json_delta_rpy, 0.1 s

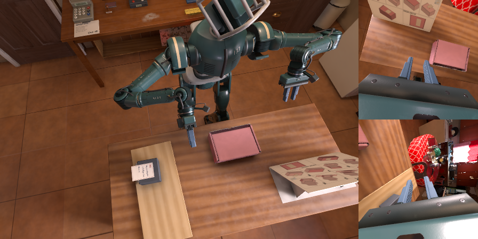R 487 -239 1189, 87 0 -49, 49 0 87, 30. L 368 261 1172, 50 0 -87, 0 -100 0, 28. Base. Camera 702 -327 1984, -39 7 -92, 21 98 -2

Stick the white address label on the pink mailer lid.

{"base": {"forward": -5.8, "left": -8.0, "turn_left": 0.0}}
